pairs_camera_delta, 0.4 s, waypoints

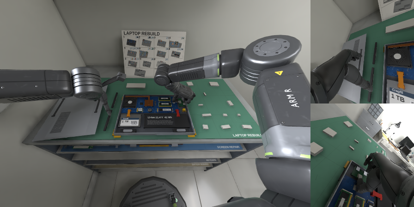R 156 -12 591, 9 66 75, 100 -8 -5, 30, tips 15 16 107, 16 78 108, 6 44 74, -10 40 65, -21 39 58. L -239 6 490, -2 66 75, 59 61 -53, 96, tips 15 12 123, 21 -106 124, 4 -106 125, -13 -107 122, -28 -104 102. Base. Head -11 41. Camera 456, 2 -66 -75

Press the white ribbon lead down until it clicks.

R: position x=-2 y=+15 z=+14 rotation rx=-0.1 ry=+0.0 rz=+0.0 grip=+1 thumb thumb_x=+0 thumb_y=+0 thumb_z=+0 index index_x=-1 index_y=+0 index_z=+0 middle middle_x=+0 middle_y=+0 middle_z=-1 ring ring_x=+0 ring_y=+0 ring_z=+1 little little_x=+0 little_y=+0 little_z=+2 | L: position x=-1 y=+1 z=-1 | base forward=+0 left=+0 turn_left=+0.0
